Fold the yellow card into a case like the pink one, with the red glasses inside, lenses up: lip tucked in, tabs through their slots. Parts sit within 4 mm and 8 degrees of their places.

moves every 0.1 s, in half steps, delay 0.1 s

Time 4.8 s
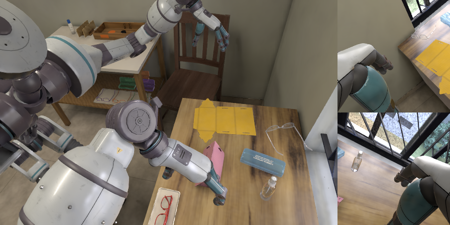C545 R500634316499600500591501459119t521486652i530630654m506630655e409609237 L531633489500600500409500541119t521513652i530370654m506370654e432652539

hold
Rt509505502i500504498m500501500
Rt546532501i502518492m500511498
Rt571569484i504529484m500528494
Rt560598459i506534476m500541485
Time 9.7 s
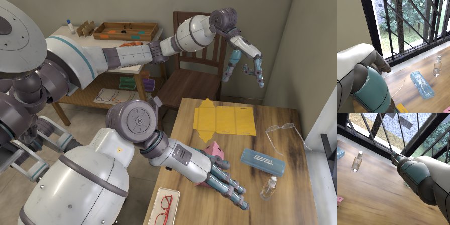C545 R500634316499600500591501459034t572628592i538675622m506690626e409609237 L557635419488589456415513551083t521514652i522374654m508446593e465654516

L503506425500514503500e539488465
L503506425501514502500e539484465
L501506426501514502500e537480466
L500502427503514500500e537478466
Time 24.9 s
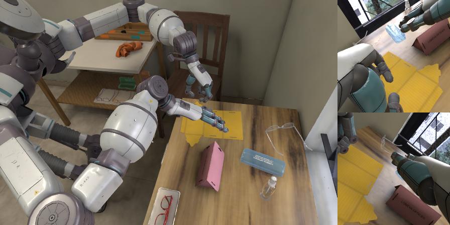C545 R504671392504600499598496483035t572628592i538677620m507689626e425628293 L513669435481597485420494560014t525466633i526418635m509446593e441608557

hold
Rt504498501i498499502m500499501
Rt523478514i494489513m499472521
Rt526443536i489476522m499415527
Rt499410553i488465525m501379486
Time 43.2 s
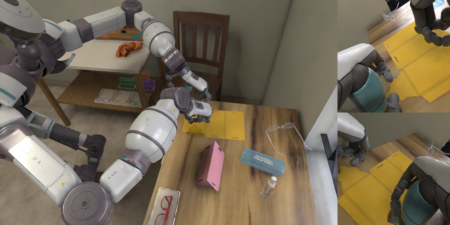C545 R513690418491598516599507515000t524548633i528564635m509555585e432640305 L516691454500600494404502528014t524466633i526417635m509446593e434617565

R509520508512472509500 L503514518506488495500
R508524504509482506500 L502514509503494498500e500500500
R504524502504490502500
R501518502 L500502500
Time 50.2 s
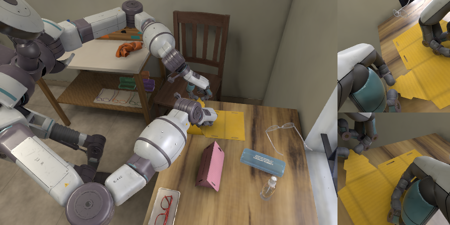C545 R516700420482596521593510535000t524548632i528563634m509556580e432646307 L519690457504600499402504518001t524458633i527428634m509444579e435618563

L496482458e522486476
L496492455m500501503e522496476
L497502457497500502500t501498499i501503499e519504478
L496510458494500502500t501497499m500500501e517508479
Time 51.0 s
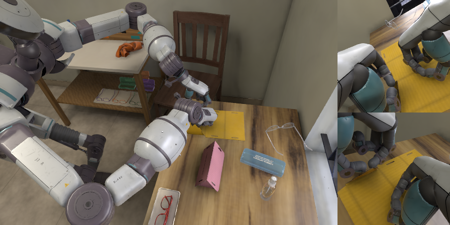C545 R516700420482596521593510536000t524548632i528563633m509556580e432646307 L516688440503599490402504518000t524454631i528431633m509445581e441618556

L500522487t500497500i500503500m500500498
Lt500496499i500503499
Lt500496499i500503499
Li500503499
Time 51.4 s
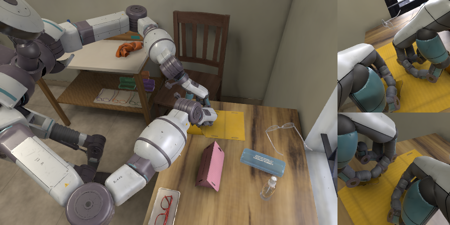C545 R516700420482596521593510536000t524548632i528563633m509556580e432646307 L515691438501599484402504518000t524451631i528434633m509445579e440622556

L503508498498500501500t500503502i500497502m500500501
L502518493491500502500t500500502i500500502m500501514
L500528490487500503500t500497502i500502502
L500532493487500503500t500499501i500500501
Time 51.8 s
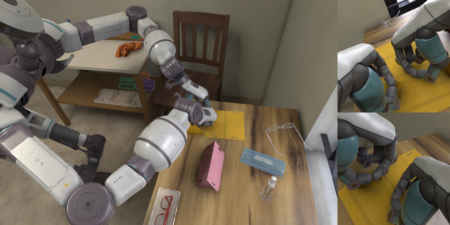C545 R516700420482596521593510536000t524548632i528563633m509556580e432646307 L515692437501598480402504517000t524452633i528433635m509446588e440623556

L500528497490500503500t500498499i500502499m500500501
Lt500497498m500500497
L503508500i500503499m500501496
Lt501495498i501505498m500500496
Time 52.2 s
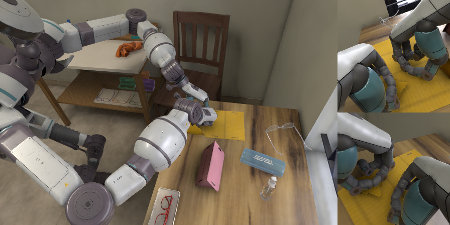C545 R516700420482596521593510536000t524548632i528563633m509556580e432646307 L515696436499597474402504517000t524450633i528434635m509446591e438627558

Lt501494497i501506497m500500496
Lm500500496
Lm500500496
Lm500500496
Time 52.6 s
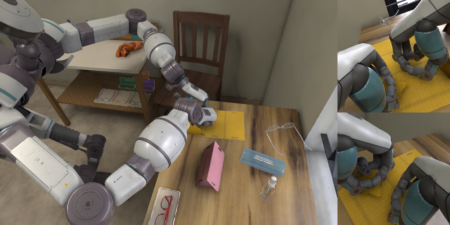C545 R516700420482596521593510536000t524548632i528563633m509556580e432646307 L515696436499597474402504517000t524450632i528434635m509446586e438627558

Lm500500496
Lm500500496
Lm500499497
hold
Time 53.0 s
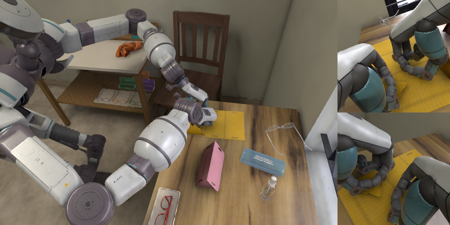C545 R516700420482596521593510536000t524548632i528563633m509556580e432646307 L515696436499597474402504517000t524450632i528434635m509446581e438627558

Lm500499499
Lm500499499
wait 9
L504500499
L506488498504500499500
L512462496510500497500e514468489
L515438493518500497500e523454480
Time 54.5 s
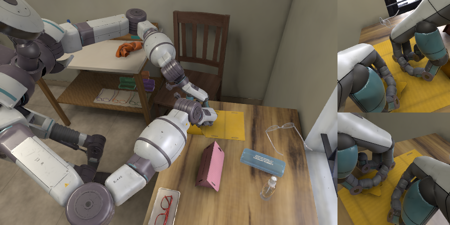C545 R516700420482596521593510536000t524548632i528563633m509556580e432646307 L515695436500597475402504517000t524450633i528434635m509444578e439627557

L515428493522500496500e528444471
L512442493523500497500
L510476500523500497500
L507510502519500498500
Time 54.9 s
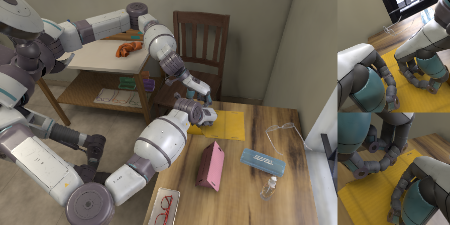C545 R516700420482596521593510536000t524548632i528563633m509556580e432646307 L517683435503599486402505518000t524450633i528434635m509444578e444617553

L505528506512500499500t501497499i501503499m500499498
L505528504t500499500i500501500m500500501
Lm500501504
Lt500499499i500501499m500502505
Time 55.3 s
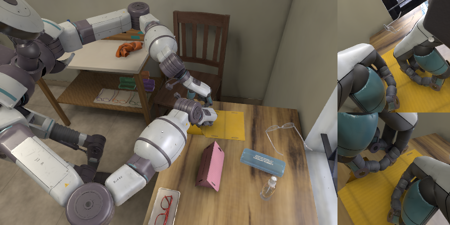C545 R516700420482596521593510536000t524548632i528563633m509556580e432646307 L518684436504600497402504518000t524450633i528434635m509444577e446617550

Lm500501504
L503504500m500500503
hold
Lm500500502
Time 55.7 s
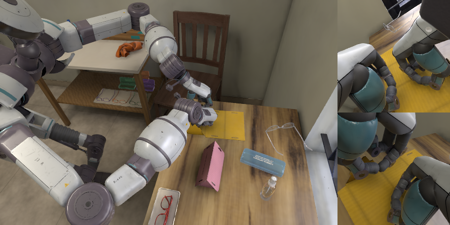C545 R516700420482596521593510536000t524548632i528563633m509556580e432646307 L518685436504600497402504518000t524451633i528434635m509445583e446617549

L506506501
L506508501
hold
hold
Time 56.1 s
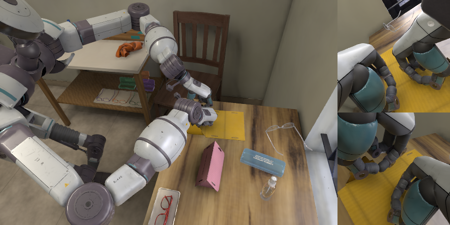C545 R516700420482596521593510536000t524548632i528563633m509556580e432646307 L518686436504600497402504518000t524451633i528434635m509445585e446617549

hold
L505502504
L506502508
L505502514503500500500
L505502516
L505500514503500500500
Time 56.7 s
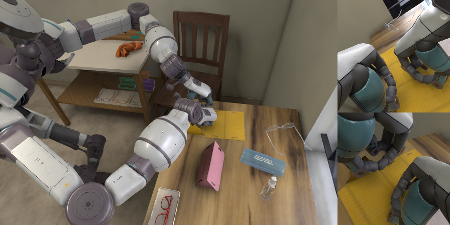C545 R516700420482596521593510536000t524548632i528563633m509556580e432646307 L518685438504600498402504518000t524451633i528434635m509445585e445617550

L506502511e498488504
Le498494504
hold
hold
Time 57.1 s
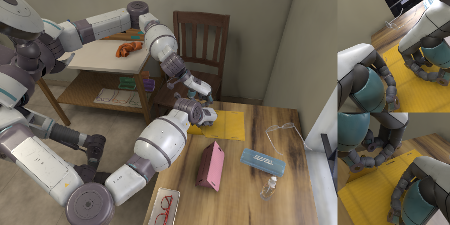C545 R516700420482596521593510536000t524548632i528563633m509556580e432646307 L519685440504600499402504518000t524451633i528434635m509445585e445616551

hold
L496504491500500500500t500499499i500500499
L485506481500500497500t500504500i500496500m500500502
L459510473499500496500t500512501i499488501m500501504
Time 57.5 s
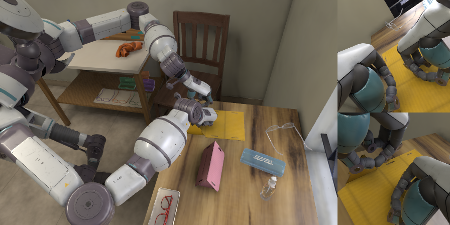C545 R516700420482596521593510536000t524548632i528563633m509556580e432646307 L518685439505600499402505518000t524451632i528433635m509445585e445616551

L438518472500500493500t500516501i498483501m500501505e498510504
L433528478500500493500t500513501i498487500m500500506e496514505
L445536484499500496500t500507500e497522502
L467544493499500498500e495528504
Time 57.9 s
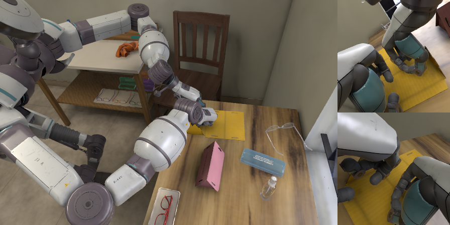C545 R516700420482596521593510536000t524548632i528563633m509556580e432646307 L507688434509600499402509518013t524466633i526417636m509446591e445619551

L486546498e497524500
L500536500t500499500i500501500e498516501
L507524500e502510496
L513514497e504504495
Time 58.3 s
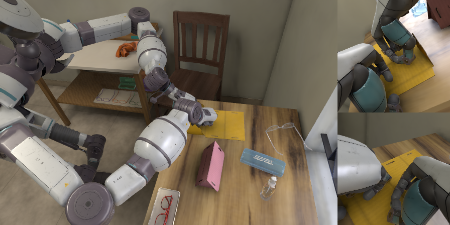C545 R516700420482596521593510536000t524548632i528563633m509556580e432646307 L503696434510599498402511518016t524468633i525416635m509446593e444624551

L516506498
L516506498t501499500
L516506498
L516508498t501497499
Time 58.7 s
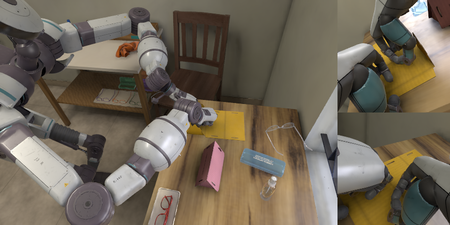C545 R516700420482596520593510536000t524548632i528563633m509556580e432646307 L504696433510599498402510518018t524470634i525417635m509446593e445624550

hold
Lt501495498
R497532500
L512508499t501494498
L512506499t502493498
L513502497t502493497
L513498497t502492497
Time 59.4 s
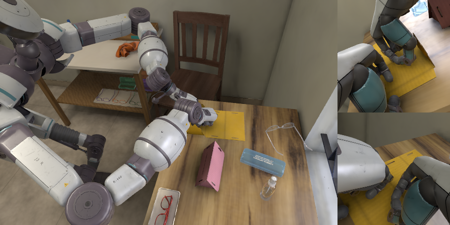C545 R516700420482596521593510536000t524548632i528563633m509556580e432646307 L504696433510600498402510518019t524471634i525417635m509446593e445624550

L513494497t502492497
Rm500500499 L513492497t501491497
L515492496
L515494496t501490496
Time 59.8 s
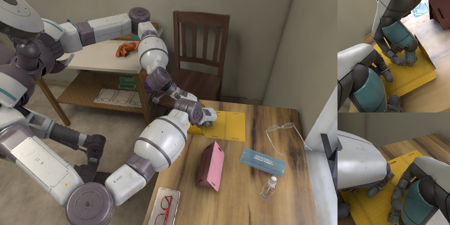C545 R517700420482596521593510535000t524548631i528563633m509556579e432646307 L505695433510599498402510518018t524470634i525417635m509446593e445624550

L518494497t502490496
L519496495t502489496
L522498496t502489496
L522504496
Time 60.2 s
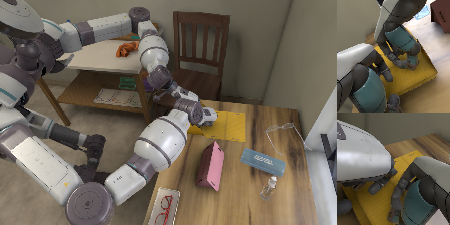C545 R517700420482596521593509535000t524549632i528564633m509556579e432646307 L506693433510599498402510518017t523469633i525417635m509446593e445623550

L520502497t500503502
R494530499 L518500497t499507503
L516502498t499507503e505492494
L516504498
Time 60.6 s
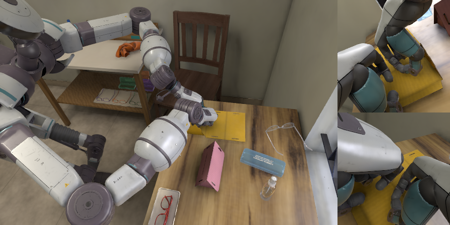C545 R517700420482596521593510535000t524548631i528564633m509556579e432646307 L510693432510599498402510518012t525463632i525417635m509446593e446623548

L516502498
L512498499t500501500
L503490500
L491480504499504498500
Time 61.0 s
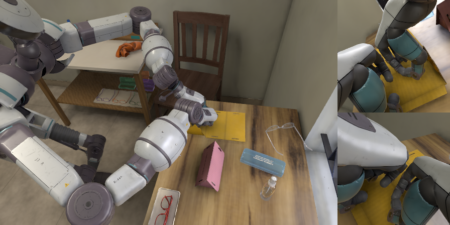C545 R517700420482596521593510535000t524548631i528563633m509556579e432646307 L512693432510599498402510518015t524467633i525417635m509446593e447622547

L476476511497506500500
L456482521493512500500
L438490530490518500500e448494570
L426498539488522501500e437492576
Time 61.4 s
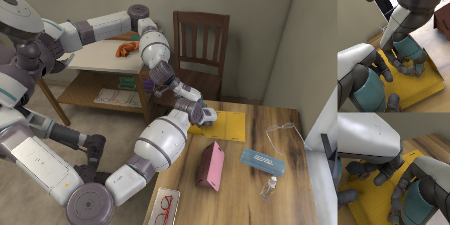C545 R517700420482596521593510535000t524548631i528563633m509556579e432646307 L507688434511599496403511523016t524467633i525417635m509446593e443620553

L424498538488524501500
L424500538488524501500
L422500540488522501500
L422498540488522501500e416494572
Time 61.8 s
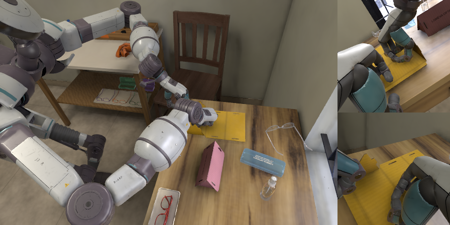C545 R517700420482596521593510535000t524548631i528563633m509556579e432646307 L491687441510599486408514537016t524467633i525417635m509446593e429620569

L422498537487524503500e414492566
L425498537487524503500e412490563
L427500536488522501500e413492557
L440500531491518502500e427492543
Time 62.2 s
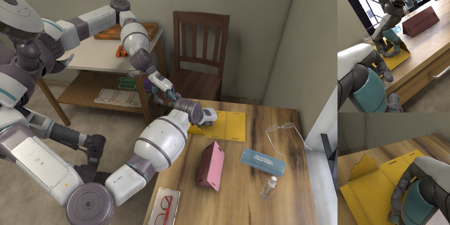C545 R517700420482596521593509535000t524548631i528563633m509556579e432646307 L475686448507597477415518550016t524467633i525417635m509446593e412619582

L459500522491514502500e445490530
L481502512e469494516
hold
hold
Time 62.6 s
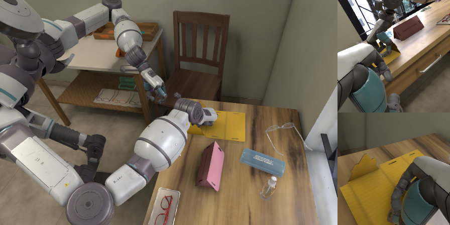C545 R517700420482596521593510535000t524548631i528564633m509556579e432646307 L465685453505596471421522557016t524467633i525417635m509446593e400617589

hold
L518504491504496502500
L535506483507490502500
L557510469510482500500
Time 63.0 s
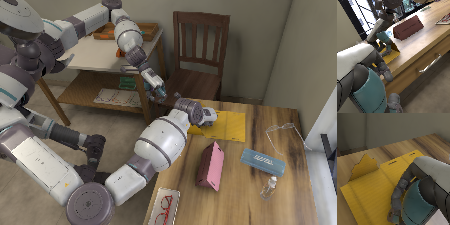C545 R517700420482596521593510535000t524549631i528564633m509556579e432646307 L466685452505596472420521556016t524467633i525417635m509446593e401618588

L574512461513476500500
L581512458516474501500e600510431
L584510458516474501500e598504425
L584510458514474499500e593502421
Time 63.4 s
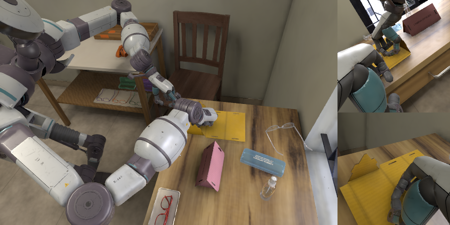C545 R517700420482596521593510535000t524548631i528563633m509556579e432646307 L479687446507598481412515545016t524467633i526417635m509446593e418620578

L584512458514474499500e588504417
L582514460514474499500e583504414
L574516461514476499500e572506417
L552526473512484499500e549512439
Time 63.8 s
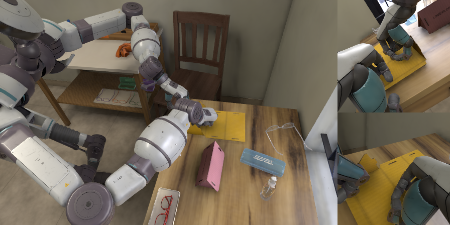C545 R517700420482596521593510535000t524548631i528563633m509556579e432646307 L496689438509599492405511530016t524467633i526417635m509446593e436621562

L532536486506490498500e528514461
L518536497e511516481
L512528499
L510518497
